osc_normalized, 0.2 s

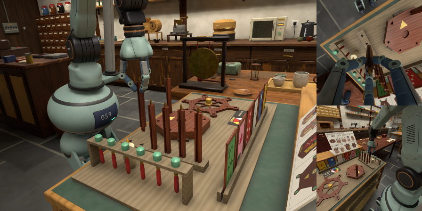R 388 -147 1026, 1 0 -100, 84 54 1, 15, tips 0 -15 146, 14 8 146, -13 7 146. Base. Camera 802 -658 1212, -53 77 -36, 84 54 -6

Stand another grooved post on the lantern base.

[0.027, 0.184, 0.038, 0.002, 0.002, 0.191, 0.99, 0.000, 0.000, 0.000, 0.000, 0.000, 0.000, 0.000, 0.000, 0.000, 0.000, 0.000, 0.000]
